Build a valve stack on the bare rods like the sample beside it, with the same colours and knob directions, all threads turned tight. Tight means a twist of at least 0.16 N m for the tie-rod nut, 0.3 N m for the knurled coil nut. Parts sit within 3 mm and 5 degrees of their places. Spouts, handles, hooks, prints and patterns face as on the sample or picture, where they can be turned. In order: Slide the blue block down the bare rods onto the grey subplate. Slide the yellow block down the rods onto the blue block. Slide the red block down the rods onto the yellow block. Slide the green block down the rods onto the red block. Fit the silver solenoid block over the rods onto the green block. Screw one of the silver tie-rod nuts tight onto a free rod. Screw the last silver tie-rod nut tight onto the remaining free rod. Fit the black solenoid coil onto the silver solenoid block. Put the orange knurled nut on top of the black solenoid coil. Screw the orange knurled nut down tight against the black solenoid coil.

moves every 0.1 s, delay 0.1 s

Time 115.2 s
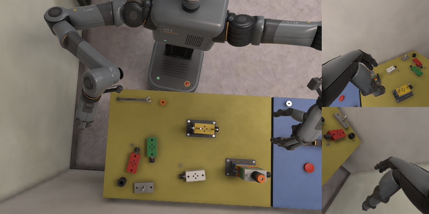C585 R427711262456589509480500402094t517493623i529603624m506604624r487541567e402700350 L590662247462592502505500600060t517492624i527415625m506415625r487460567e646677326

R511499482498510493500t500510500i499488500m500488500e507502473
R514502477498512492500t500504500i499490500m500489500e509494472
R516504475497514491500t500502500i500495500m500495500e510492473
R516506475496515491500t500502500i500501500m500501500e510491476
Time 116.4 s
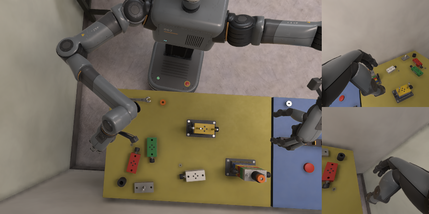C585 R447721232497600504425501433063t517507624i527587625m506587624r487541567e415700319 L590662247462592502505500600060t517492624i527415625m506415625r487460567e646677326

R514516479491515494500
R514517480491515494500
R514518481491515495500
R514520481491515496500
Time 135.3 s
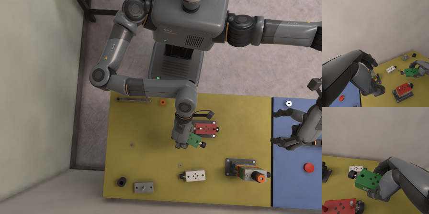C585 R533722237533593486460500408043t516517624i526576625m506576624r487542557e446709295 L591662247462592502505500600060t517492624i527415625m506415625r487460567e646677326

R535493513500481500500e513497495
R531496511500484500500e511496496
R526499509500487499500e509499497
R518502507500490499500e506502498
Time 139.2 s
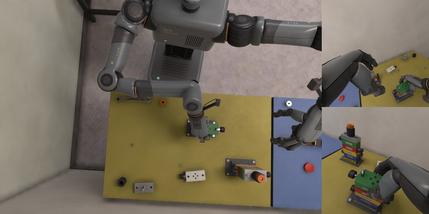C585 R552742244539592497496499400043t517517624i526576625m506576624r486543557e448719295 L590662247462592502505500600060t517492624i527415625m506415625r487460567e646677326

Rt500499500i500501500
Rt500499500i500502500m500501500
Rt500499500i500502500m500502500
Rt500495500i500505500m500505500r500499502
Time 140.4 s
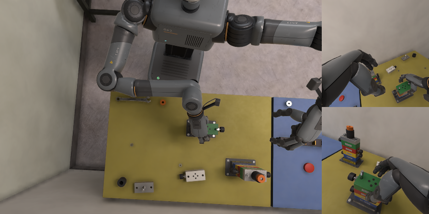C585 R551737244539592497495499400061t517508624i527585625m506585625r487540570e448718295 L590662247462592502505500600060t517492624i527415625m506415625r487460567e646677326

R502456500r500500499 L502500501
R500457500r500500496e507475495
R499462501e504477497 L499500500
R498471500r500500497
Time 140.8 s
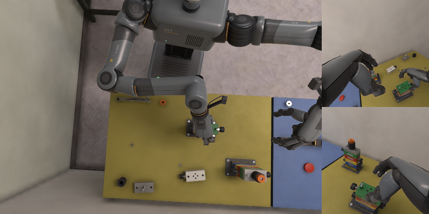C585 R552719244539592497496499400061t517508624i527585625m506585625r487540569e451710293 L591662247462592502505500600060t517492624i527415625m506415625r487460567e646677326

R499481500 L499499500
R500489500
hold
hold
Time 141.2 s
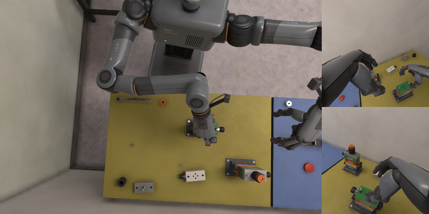C585 R552712244539592497496499400061t517508624i527585625m506585625r487540567e452705292 L591662247462592502505500600060t517492624i527415625m506415625r487460567e646677325

R500500500
hold
L500500500
hold
R500501499
hold
L500500500
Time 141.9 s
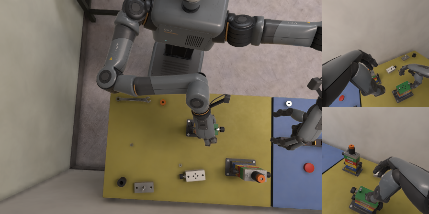C585 R552712244539592497496499400061t517508624i527585625m506585625r487540567e452704292 L590662247462592502505500600060t517492624i527415625m506415625r487460567e646677325

hold
hold
R501500501 B501500503
B505500512
R500500500 L501500500 B510500527
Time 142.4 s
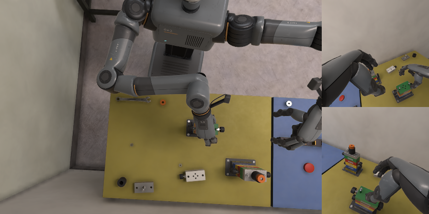C585 R553712244539592497496499400061t517508624i527585625m506585625r487540567e452705292 L591662247462592501505500600060t517492624i527415625m506415625r487460567e646677325

R501500499 L502501499 B514501542
L503501499 B518501553
R503500500 B522501561
B524501567
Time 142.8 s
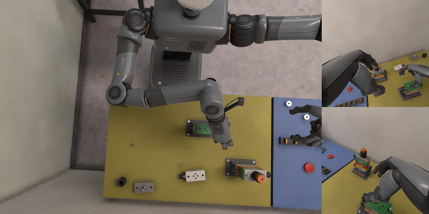C585 R569712241539592503510499401061t517508624i527585625m506585625r487540567e462705278 L607662250462592496491500600060t517492624i527415625m506415625r487460567e650677334

L500500500 B526502572
B526502573
B525502570
B523501564
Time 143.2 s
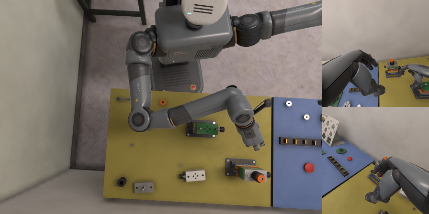C585 R597712242537592512532499405061t517508624i527585625m506585625r487540567e483704254 L632662258464592488469500595060t517492624i527415625m506415625r487460567e655678350

B521501558
B518501550
B514501539
L499499500 B509500525
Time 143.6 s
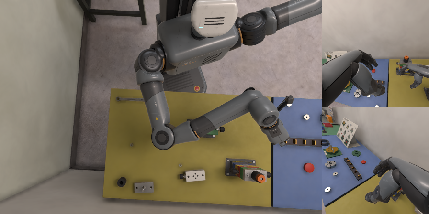C585 R617712246535592518547499412061t517508624i527585625m506585625r487540567e505704238 L649662268466592482453500588060t517492624i527415625m506415625r487460567e656678363

R498499500 L498499500 B504500511
L497499499 B501500498
B499500486
B499500474
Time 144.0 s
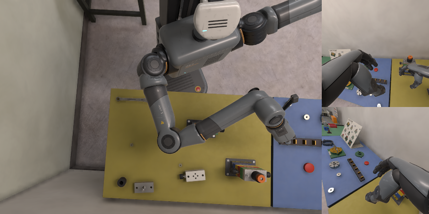C585 R620712247535592518549499413061t517508624i527585625m506585625r487540567e510704234 L651662269467592481451500587060t517492624i527415625m506415625r487460567e656677366

R499500499 L499500499 B500500463
B501500453
R498501498 L498500498 B500500443
B500500436
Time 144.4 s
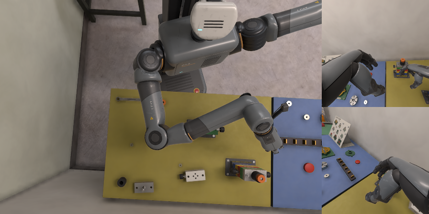C585 R605712235537592513536499407061t517508624i527585625m506585625r487540567e494705239 L639662253464592486464500593060t517492624i527415625m506415625r487460567e658677347

B500500430
R499499500 B500500426
B500500422
R499500500500501500500 L499500500 B500500421
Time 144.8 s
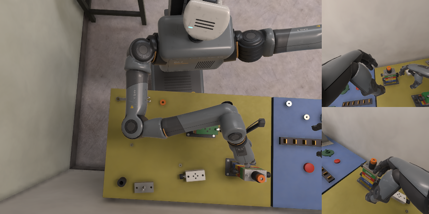C585 R582712223539592506518499402061t517508624i527585625m506585625r487540567e477705247 L619662234462592493483500599060t517492624i527415625m506415625r487460567e656677327

B500500423
B500500426
B500500430
B500500436
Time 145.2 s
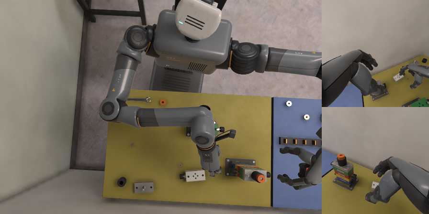C585 R552712215539592497494499400061t517508624i527585625m506585625r487540567e456705263 L591662217462592502506500600060t517492624i527415625m506415625r487460567e649677299

B500500445
R501499500 B500500454
B500500464
L502499501 B500500475
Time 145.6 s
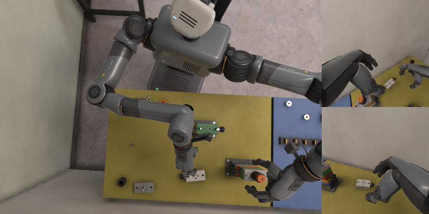C585 R531712214538592490478499402061t517508624i527585625m506585625r487540567e443705278 L569662210463592508522500597060t517492624i527415625m506415625r487460567e639677279

R502500500 B500500487
R502500500500499500500 L502500500
L502500500
hold
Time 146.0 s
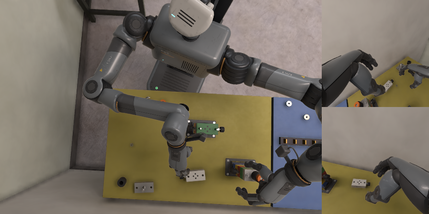C585 R527712214538592489475499403061t517508624i527585625m506585625r487540567e440705282 L565662209463592510526500597060t517492624i527415625m506415625r487460567e635677274

hold
hold
R496497497t500499500i500501500m500501500
R491495491500499500500
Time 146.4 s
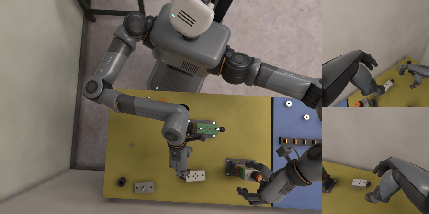C585 R527711214538592489475499403061t517508624i527585625m506586625r487540567e440704282 L565662209463592510526500597060t517492624i527415625m506415625r487460567e636677274

R482498483500497501500
R473504476501496501500
R467510471501496501500
R465516468500496501500
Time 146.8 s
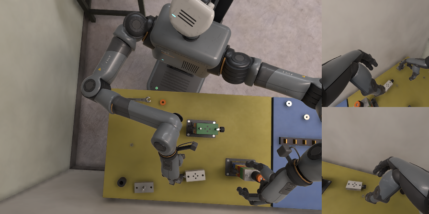C585 R518712206537592492480500402063t517507624i527586625m506586625r487540567e437705283 L566662209463592510526500597060t517492624i527415625m506415625r487460567e636677274

R464520467500496501500
R465522468500496501500
R466525469500495502500e497505502
R467529470500495502500
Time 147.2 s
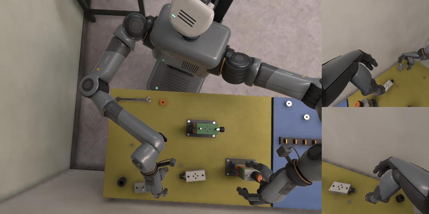C585 R502721191536593495487500401063t517507624i527586625m506586625r487540567e435709285 L565662209463592510526500597060t517492624i527415625m506415625r487460567e636677274

R469531471499496501500
R471534473500496501500
R473537475500496501500
R476539477499496502500
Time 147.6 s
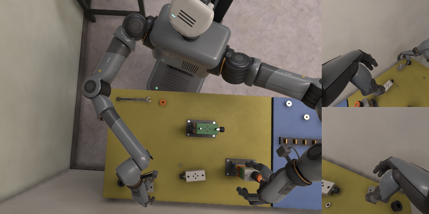C585 R489735179534594498494500400063t517507624i527586625m506586625r487540567e436713285 L565662209463592510526500597060t517492624i527415625m506415625r487460567e636677274

R480544481499496502500
R484546484500496501500
R489542489500496501500
R493536494500497501500
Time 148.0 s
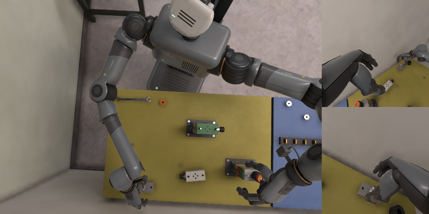C585 R480755171533595500500500400063t517507624i527586625m506586625r487540567e441719283 L565662209463592510526500597060t517492624i527415625m506415625r487460567e636677274

R497525497499498501500
R499515499
R500507500
hold
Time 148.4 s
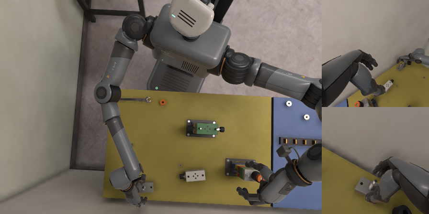C585 R479765170532595501503500400063t517507624i527586625m506586625r487540567e444723282 L565662209463592510526500597060t517492624i527415625m506415625r487460567e636677274

hold
hold
R500500500500499500500
R499501500
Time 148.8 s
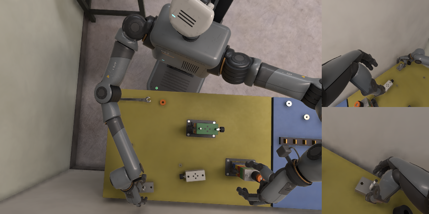C585 R479765169532595501503499400063t517507624i527586625m506586625r487540567e444723282 L565662209463592510526500597060t517492624i527415625m506415625r487460567e636677274

R499505500
R499511501t500502500i500498500m500498500e499501501
R499515501t500506500i500497500m500497500r500500499
R499516501500500501500t500502500i500499500m500498500r500501500
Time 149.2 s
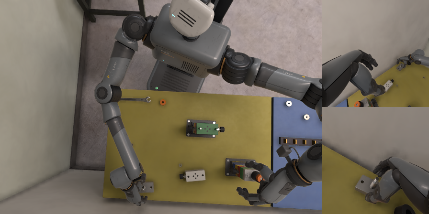C585 R479768170532595501504500400061t517508624i527585625m506585625r487540567e445723282 L565662209463592510526500597060t517492624i527415625m506415625r487460567e636677274

R500515501t500501500i500499500m500498500
R499512500t500512499i500493500m500493499r500500499
R499508500t500501500i500498500m500498500r500499500
R500504500t500506499i500496499m500496499
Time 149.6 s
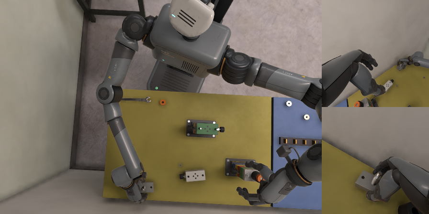C585 R478774170531595501504500400049t517515624i527580625m506580624r487540566e446726282 L565662209463592510526500597060t517492624i527415625m506415625r487460567e636677274

Rt500496500i500501500m500502500r500500501
Ri500501500
Rt500499500i500497500m500501500
Ri499491500
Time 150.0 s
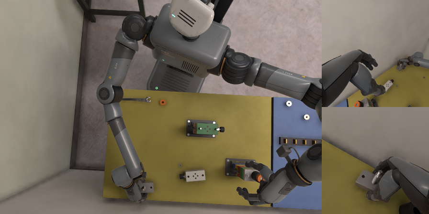C585 R479775170531595501504500400052t517513623i527581625m506581624r487540567e446726282 L565662209463592510526500597060t517492624i527415625m506415625r487460567e636677274

Rt500501500i499488500
Rt500507500i500498500m500497500r500500499
Rt501524496i500494498m500490498r500500497
Rt503538490i499488497m500484496
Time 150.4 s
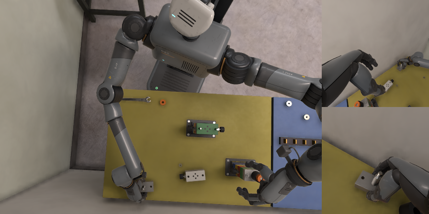C585 R479775170531595501504500400047t517514624i526576625m506579624r487540566e446726282 L565662209463592510526500597060t517492624i527415625m506415625r487460567e636677274

Rt504537489i499481496m500484496r500500497
Rt505538488i498478495m500481495r500500497
Rt505537488r500500497
Ri498478495r500500497
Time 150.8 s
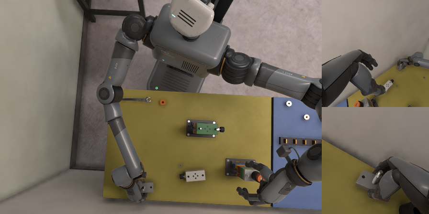C585 R479775170531595501504500400043t516518623i526577625m506578624r487540562e446726282 L565662209463592510526500597060t517492624i527415625m506415625r487460567e636677274

Rr500500497
R500499501
R500493501r500501498
R500485501
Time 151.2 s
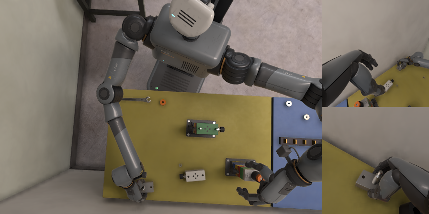C585 R479774170531595501504500400043t516518623i526577625m506577624r487540559e446726283 L565662209463592510526500597060t517492624i527415625m506415625r487460567e636677274

R502472501
R505462505t506538487r500501499
R510456510500501500500
R514455516
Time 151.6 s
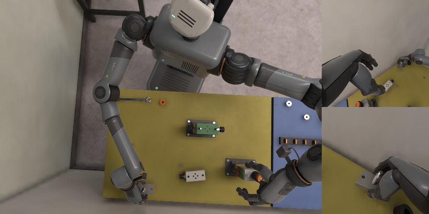C585 R481760172531595501503500400043t516518623i526577625m506577624r487542557e441722283 L565662209463592510526500597060t517492624i527415625m506415625r487460567e636677274

R520456521500501500500r500501499e483487507
R525459525e484487508
R529463529500501499500e487490506
R531467532e490492505
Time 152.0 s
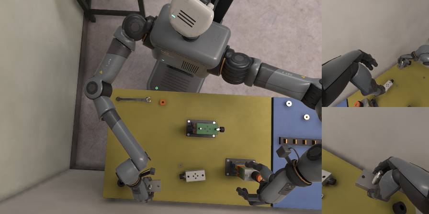C585 R490745181531595500502499400043t517518623i526577625m506577624r486543557e436718286 L565662209463592510526500597060t517492624i527415625m506415625r487460567e636677274

R533471534501501500500e494493503
R533473534e497493501
R535477535500501500500e498492500
R535479536
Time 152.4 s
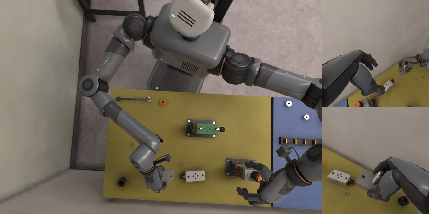C585 R504733195531595499500499400043t517518623i526577625m506577624r486543557e433715287 L565662209463592510526500597060t517492624i527415625m506415625r487460567e636677274

R536481537501501500500
R536482537
R537485537501501499500
R537487537
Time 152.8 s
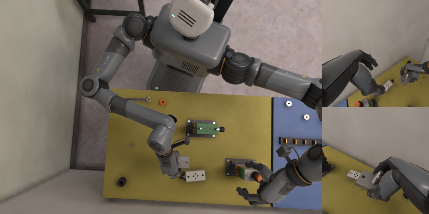C585 R520725212531595499498500400043t517518623i526577625m506577624r486543557e434712286 L565662209463592510526500597060t517492624i527415625m506415625r487460567e636677274

R537488538500501500500
R537490538e516491490
R537493538e519489489
R537495538500501500500e521490489
